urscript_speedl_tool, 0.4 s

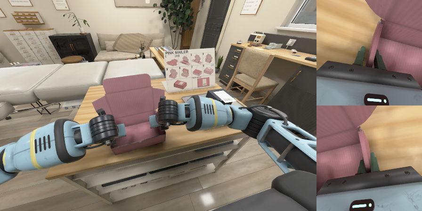R 3 433 357, -15 87 47, 96 0 29, 9. L -211 439 291, -23 86 46, 94 7 34, 26. Base. Head -14 41. Camera 459, 0 65 76, 100 0 0

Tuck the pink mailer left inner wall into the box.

speedl(in_tool([0.011, 0.002, -0.066, -0.01, -0.12, -0.01]), a=5) # right
rq_move(160) # right
speedl(in_tool([0.027, 0.000, -0.054, -0.21, -0.09, 0.02]), a=5) # left
rq_move(255) # left
set_base([0.000, 0.000, 0.000])
set_head([0.00, 0.00])
